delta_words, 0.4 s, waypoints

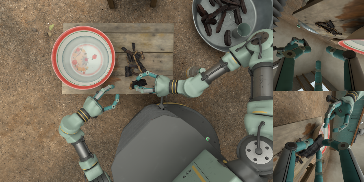R 20 924 11, -88 47 6, -36 -75 55, 32, tips 0 -25 147, 18 10 145, -22 14 147. L -102 931 -18, 70 38 61, -63 73 27, 48, tips 0 32 147, 28 -16 146, -27 -16 146. Camera 1358, 1 100 -2, 100 -1 0

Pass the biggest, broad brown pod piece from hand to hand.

R right 0 close 15t500504498i500500500m503494498 L right 45 up 15 near 5 tipaway 1 cw 6 tipright 14 open 1t500500500i500500500m500500500
